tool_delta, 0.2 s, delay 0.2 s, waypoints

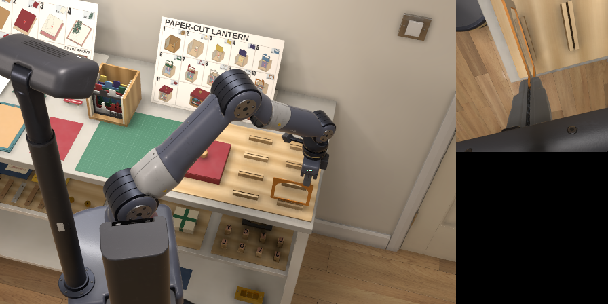R 311 1446 1158, 0 100 -4, 23 4 97, 1. Base. Camera 1583, 4 75 66, 100 -5 0

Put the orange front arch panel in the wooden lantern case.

R566516438500500500499 B500500500
